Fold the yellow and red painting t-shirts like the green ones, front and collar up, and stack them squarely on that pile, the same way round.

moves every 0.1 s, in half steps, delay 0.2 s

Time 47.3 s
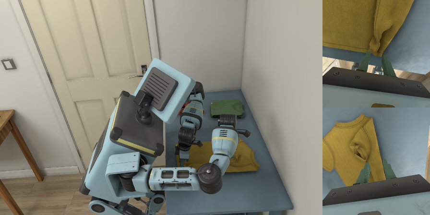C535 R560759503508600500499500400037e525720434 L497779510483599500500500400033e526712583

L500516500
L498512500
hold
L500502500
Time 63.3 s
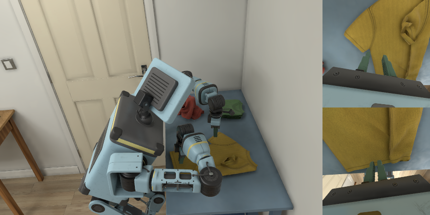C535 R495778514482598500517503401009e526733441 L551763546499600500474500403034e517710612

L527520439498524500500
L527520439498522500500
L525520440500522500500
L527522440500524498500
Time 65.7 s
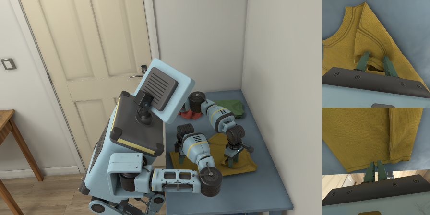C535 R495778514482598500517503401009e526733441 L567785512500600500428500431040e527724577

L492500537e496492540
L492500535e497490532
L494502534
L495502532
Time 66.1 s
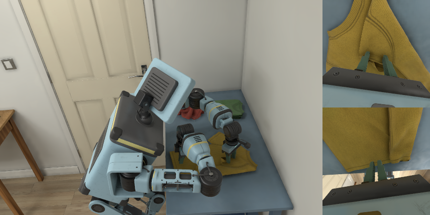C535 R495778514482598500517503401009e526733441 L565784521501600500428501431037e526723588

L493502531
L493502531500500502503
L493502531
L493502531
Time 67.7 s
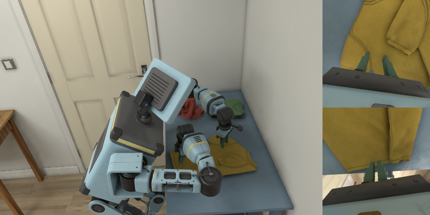C535 R495778514482598500517503401009e526733441 L561779545501600500441501419037e520719609

hold
hold
R497500506500500500505 L499502506500496500500
R495502513 L500502514500490502500
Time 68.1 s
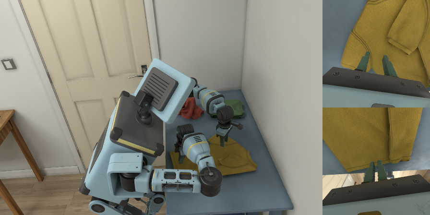C535 R495778514482598500517503401009e526733441 L561778545501600500442500418037e520718610

R494502521 L499502524500482502500
R493502525 L499502530500478500497
R489502529498500498500 L496502534500476500500
R489504531498500498505 L496504534500474500500
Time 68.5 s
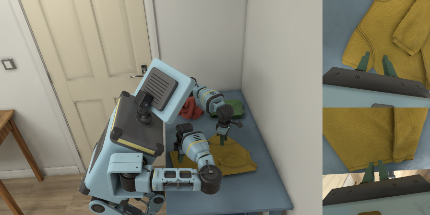C535 R494778518482598500517503401014e526733444 L561778549500600500451500413036e519719612

R488504533 L498504536500474500500
R488504533 L498502536500474500500
R488502533e498492536 L498502536502472500500e484494522
R488502533498500500505 L498502536502472500500e486492521
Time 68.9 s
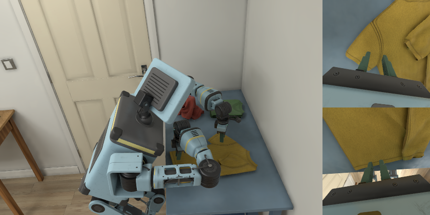C535 R491779525483599499517502401019e526733452 L560779557500600500469500405034e515719618

R491502531 L496502534500474500500
R489504531 L496504536500474502500
R488504533 L498504536500474502500
R488502533500500500505 L498504536500474500500
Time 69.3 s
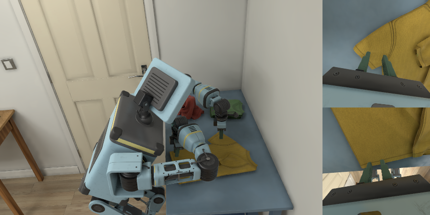C535 R489779532483599498517501401024e525732460 L560779565500600500489500401034e512719623

R489502531 L498502534500476500500
R491504527 L499502530500478500500
R494502521 L499502524500482500500
R494500515498500500500 L498502518500488500500
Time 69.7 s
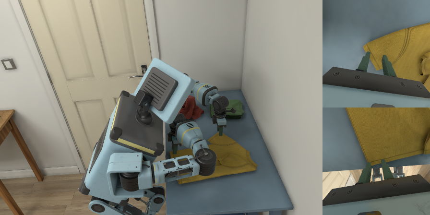C535 R486780539483598498517501401029e524732468 L559780573500600500509500400034e508720629

R497500508 L499500510500492500500
L500500502
hold
hold
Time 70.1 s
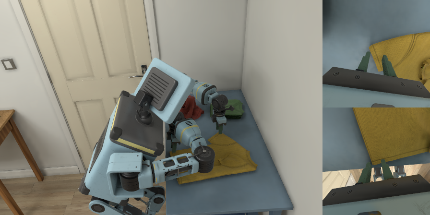C535 R485780542483598497517500401029e523732472 L559780576500600500517500402034e506720631

R498510502 L500510502
R496518502 L500520502502502500500
R496522502 L502522504
R496522502 L502520502
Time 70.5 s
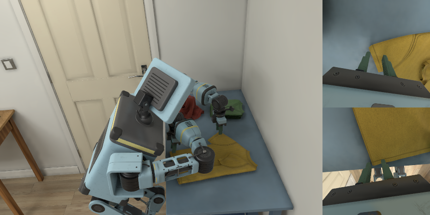C535 R485782542483598497517500401029e523733472 L559782576500600500517500401034e506720631

R496520502 L500522504e500500500
R498518502502500500500 L500522504e500502500
R498512500
L500504500
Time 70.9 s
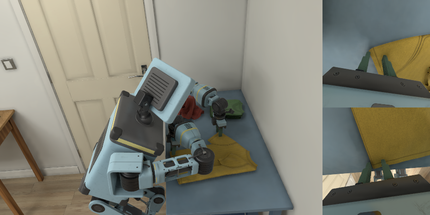C535 R484786542483598497517500401029e522735473 L559787577499600501517501401034e506722631

R500500500
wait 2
R500502500 L500504500
R500504500
R500506500 L500504500
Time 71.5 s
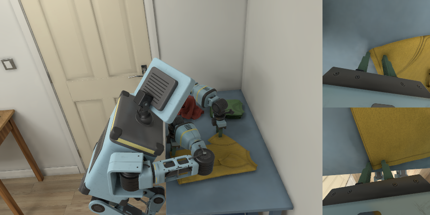C535 R484787542483598498517501401029e522736472 L559787577500600501517501401034e506722631

R500506500 L500506500
R500506500
hold
L500506498
R500506496500500500496 L500506496500500500490
L501506494500500500490
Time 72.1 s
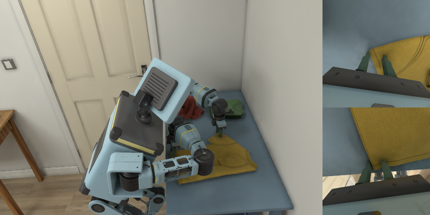C535 R484788542483598498517501401029e522736472 L559788577500600501517501401034e506722631

R500504496500500500492 L501506494500500500490
R501504494 L501506494
R501506494500500500497 L501506494500500500496
R501506494 L501506494
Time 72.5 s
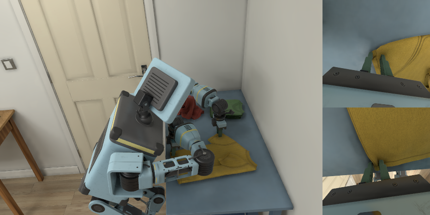C535 R484788542483599497517500401017e523736472 L559788576500600501517501401019e507722630

R501504494500500500495 L501506494500502502494
R503504494 L501506494
R502506496500500502497 L501506494500500500497
R501506494 L501506494
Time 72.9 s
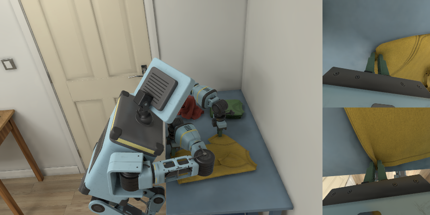C535 R484788540484599497517500401009e523736471 L559788575500600501516501401009e508722630

R501506494 L500506496500500500495
R502506496500500500500 L500508496
L500506498
hold
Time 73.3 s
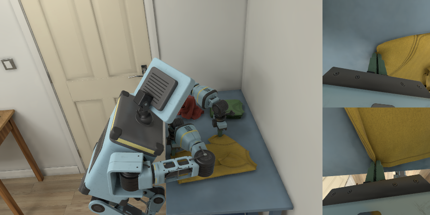C535 R484788540483599498517500401003e523736470 L560788574501600501516501401002e508722629

hold
hold
hold
hold
hold
hold
hold
hold
hold
hold
hold
hold
L500508498
hold
L500506498
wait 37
R502502496500500500500 L500498496
R503496494502500500500 L501490494
R501490494 L503476490502500500500
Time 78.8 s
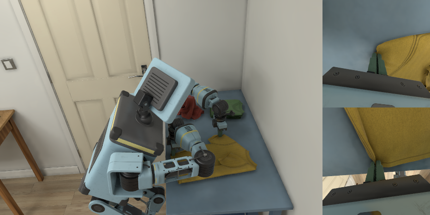C535 R484788540483599498517501401003e523736470 L560788573501600501516501401002e508722629

R501486494504502500500 L503464486
R501484494504502500500 L502462482502498498500
R503482492504502502500 L504462480
R503482492504502502500 L505464476502500500500
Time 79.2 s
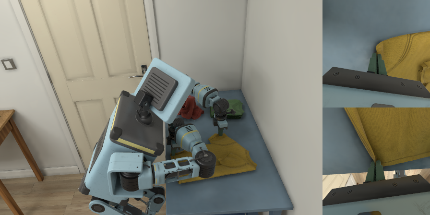C535 R484786539483599500517503401003e524736468 L560783571500600502516502401002e509721627

R501484490506500501500 L505466476504500500500
R501486488506500501500 L505468472506500499500
R501486488508502501500 L505468468506498497500
R501486488508502503500 L506472466
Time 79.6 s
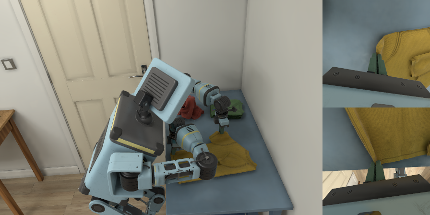C535 R485782537482598503516506401003e525735464 L561775566501600504517503402002e512717624

R501488486508500503500 L506474464504500498500e516478467
R504490484506502501500 L506478462506500499500e516476464
R504490484508502501500 L506480462506500497500
R504492484508502501500 L508482461506500497500
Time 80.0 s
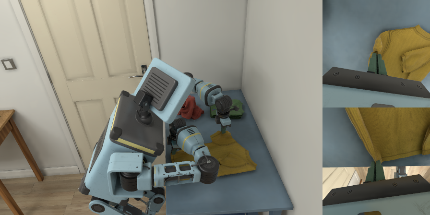C535 R485779533481598510515513402003e525735457 L562767558503600508518507402002e516711614

R502492484508500501500 L508484459506500497500
R502492484508500503500 L506488458
R504494482508502503500 L506488458504500498500
R504498482510502501500 L507492456506498497500
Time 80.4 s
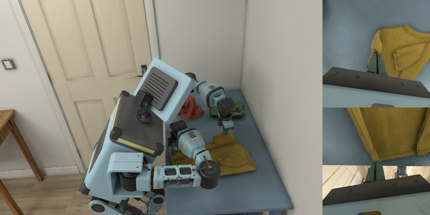C535 R486777530480597516514519403003e526736450 L564764549505599513518512402002e520709606

R502500484510502501500 L509496457508498497500
R502500482510502503500 L509500457506500497500
R504500482510502503500 L507504456506500497500e509492451
R504502482510502501500 L507506456506500497500
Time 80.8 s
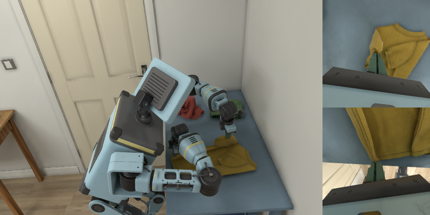C535 R486776527479595522512525404003e525738444 L566762541506598517520515403002e523708597

R502502482508502501500 L507506454506500497500
R502504484510502501500 L507510456506500497500
R504504484510500501500 L506512460506500497500
R504506482510502501500 L506514460508498497500
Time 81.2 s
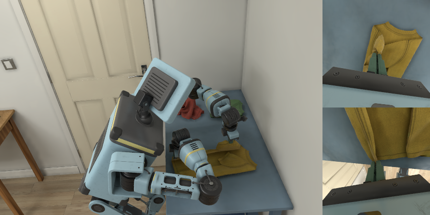C535 R487777522478593530510532406003e524741435 L567763531509597522520520404002e525708586

R504508484512502503500 L506518460508498497500
R502510484512502503500 L506524460508500497500
R501510486510502501500 L506526462508500497500
R503512486510502501500 L505528468506500497500
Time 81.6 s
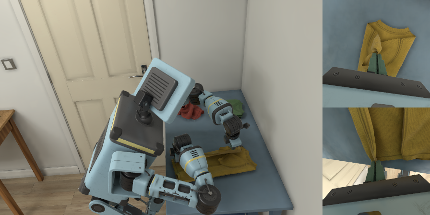C535 R488778519478590538509540409003e521745426 L569766522511596527522525406002e526710574

R503514488512502503500 L505530472506500497500
R501516490512502503500 L505534474509500495500e495512453
R501516490512502501500 L503534474509498495500
R501516490512502501500 L502534478506498497500
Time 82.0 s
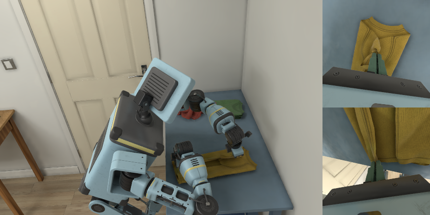C535 R488780516477586545506548412003e516749417 L570773515512594533522529407002e526714563

R501514492510502501500 L502536482506500497500
R500512496508502501500 L503530488506500497500
R500510498506500501500 L501522492504500498500
R500506498
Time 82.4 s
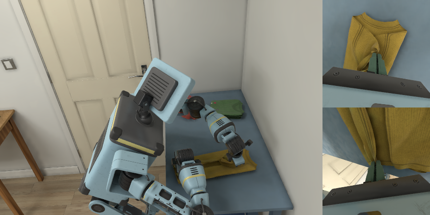C535 R489784514477581554504556417003e510755409 L571781509515591539524535409002e524719553

hold
hold
L500500500
hold
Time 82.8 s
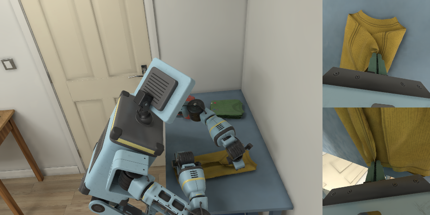C535 R489785514476580555504558418003e509755408 L571783509516590540524536410002e524720552

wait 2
R500498500494500499504 L500500500498500500510
R500498500488498499510 L500500500494502499513
R500496502480496498500 L502498502488502499500
R500496504472496495507 L502496502484502498509
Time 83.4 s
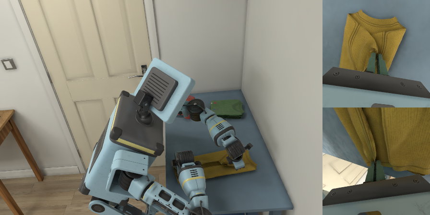C535 R489785514476582553504555417011e510755409 L571783509516591539524535409013e524720552

R500496504468496495500 L500496500482504498500
R500498502468494495504 L500498500480504500505
R500498500468494495500 L500500502478504500500
R500498502466494494504 L498500504478506498506
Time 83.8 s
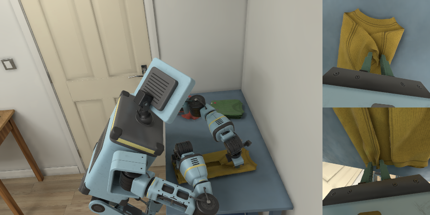C535 R489784514478593531510534406024e519747424 L571783509518595525522521405029e526719562

R500500502466494494500e525458571 L498500504478506498500
R502500502468494495504 L498500504478504498505e503498551
R502498500468494495500 L498500502476504497500
R500498498468494495500 L498500500478504498500
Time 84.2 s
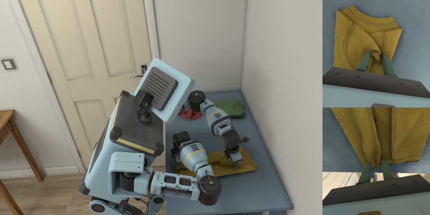C535 R489784515482598506515509402032e525739439 L571783510521598508518504402040e527719574

R503500494476496497500 L501500492484504498500
R503500488484498498500 L502502480490502499500
R504502478488498499500 L503502468492502499500
R503502472490498499500 L504502460492502499500
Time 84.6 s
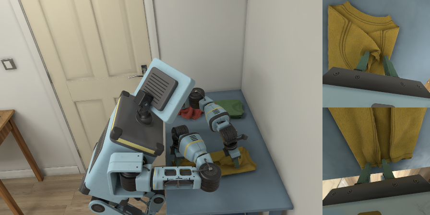C535 R489784514484598488518491402032e526735448 L571783509522597495515492402040e527720580

R503500472492498499500 L504502460
R503500474 L504502458496500500500
R505500474498500498500 L504502458e498500464
R505500476 L504500462
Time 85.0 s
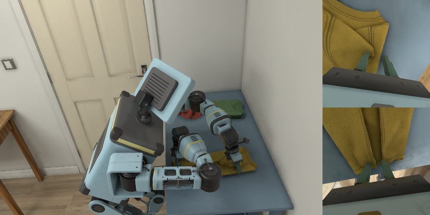C535 R490784508485597481520484403032e526734447 L571783500522597491514488402040e527722575

R504500478 L503498472
R504500478 L500500482502500500500
R506492481504500502500 L499492490502500502500
R508484483506502503500 L496484496502500504500
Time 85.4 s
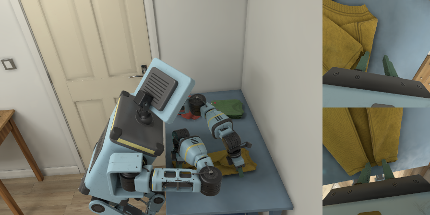C535 R491784503486597481519483403032e526733442 L572783493522597490515487402040e527723568

R508478485506502501500 L492474497503500506500
R508472485506500501500 L490468499503500506500
R509466487506500501500 L488464499504500504500
R511466489506502501500 L488462499502498504500
